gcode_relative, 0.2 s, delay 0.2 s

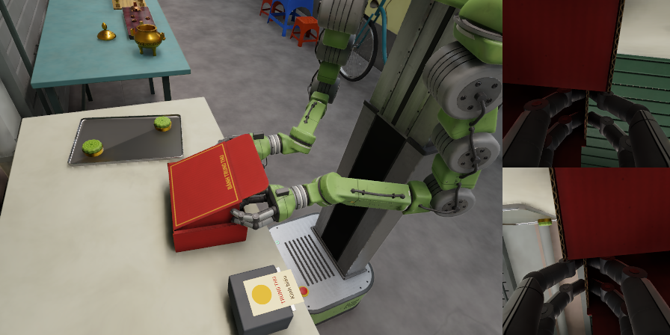R 450 -117 116, 98 -17 -10, 17 98 8, 0, tips 18 -8 147, 18 6 147, -18 7 146, -18 -7 146. L 481 100 116, 99 -11 -11, 11 99 -8, 0, tips 18 8 147, 18 -6 146, -18 -7 146, -18 7 146. Base. Camera 674 520 722, -33 -64 -69, -92 38 9

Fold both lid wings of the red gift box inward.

T1 G91 G1 X0.8 Y0.8 Z1.6 A0.0 B0.0 C0.0 S5.3
T1 M100 (thumb) -0.1 -4.7 -0.3
T1 M100 (index) 0.0 4.9 -0.2
T1 M100 (middle) 0.0 4.6 0.1
T1 M100 (ring) 0.0 -4.6 0.1
T2 G91 G1 X0.3 Y-0.9 Z0.6 A0.0 B0.0 C0.0 S5.1
T2 M100 (thumb) 0.0 4.3 -0.3
T2 M100 (index) 0.0 -4.3 -0.3
T2 M100 (middle) 0.0 -4.4 -0.5
T2 M100 (ring) 0.0 4.2 -0.4
